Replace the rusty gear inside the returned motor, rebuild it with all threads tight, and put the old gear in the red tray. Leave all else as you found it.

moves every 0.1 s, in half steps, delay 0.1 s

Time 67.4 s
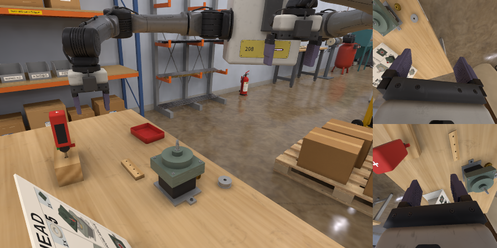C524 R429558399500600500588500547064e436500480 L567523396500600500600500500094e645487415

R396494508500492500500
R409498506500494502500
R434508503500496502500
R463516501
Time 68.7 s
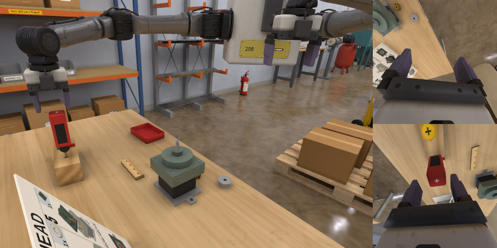C524 R406558401500600500586500551064e437501476 L567523396500600500600500500094e645487415

R504526501
R502550500
R502562500
R502558500
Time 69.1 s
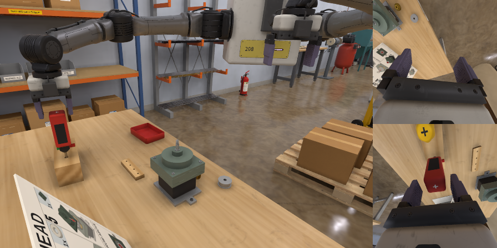C524 R407565401500600500586500550064e437503476 L567523396500600500600500500094e645487415

R500544500e504506489
R498528500e504504493
R500518500e501504494
hold
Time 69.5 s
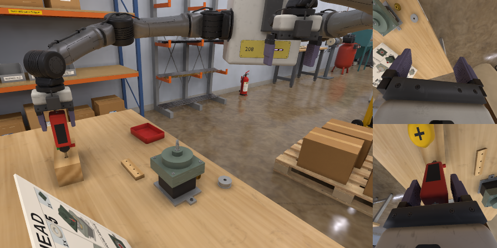C524 R407574401500600500586500550064e438506473 L567523396500600500600500500094e645488415

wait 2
R498500500500500500460
R500500500500500500460
R500500500500500500460
hold
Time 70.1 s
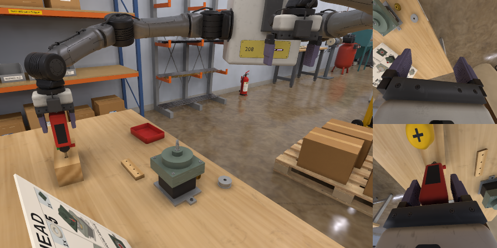C524 R407574401500600500586500551062e438506473 L567523396500600500600500500094e645488415

R500500500500500500460
R500500500500500500460
R500500500500500500460
R500500500500500500490
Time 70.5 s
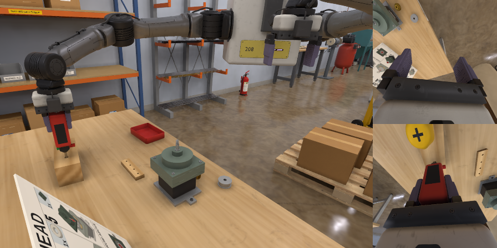C524 R407574401500600500586500550042e438506473 L567523396500600500600500500094e645488415

R500500500500500500490
R500500500500500500490
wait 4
R500486500 L500500500500500500477
R500470500 L498502500500500500460
R500440500 L489510504500500500460
R498418500 L478520508498502500460
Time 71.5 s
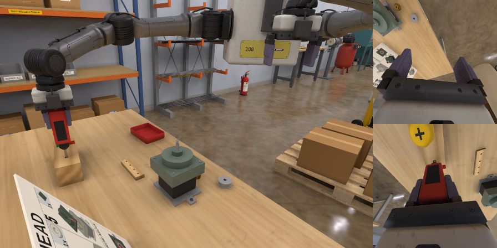C524 R407569401500600500586500551042e438504475 L566523396500600500600500500091e645488415

R498406500 L460538514492510500460
R504414499 L443554517483520503460
R525430499500502500500 L435562517471534504460
R549446500500504500500 L433562517462546507460e465514501
